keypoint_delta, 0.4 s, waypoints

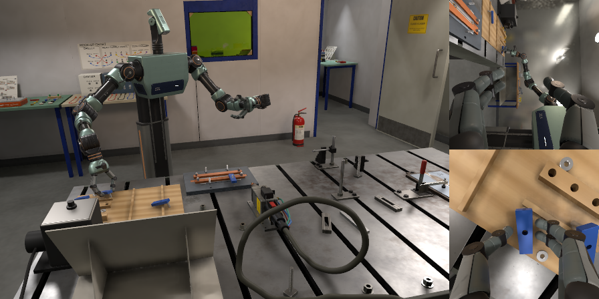R -561 673 1354, 24 94 -23, -69 0 -72, 36, tips 0 -27 146, 12 26 147, -12 26 147. L 35 412 1793, -78 4 -62, -8 -100 3, 64, tips 0 41 146, 12 -40 147, -12 -40 147. Base. Camera 707, -1 34 94, 100 4 0

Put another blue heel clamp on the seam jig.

R500500500489500488512500511t500508500i500490500m500490500 L500500500501505499500496500t500499500i500500500m500500500 B500500500
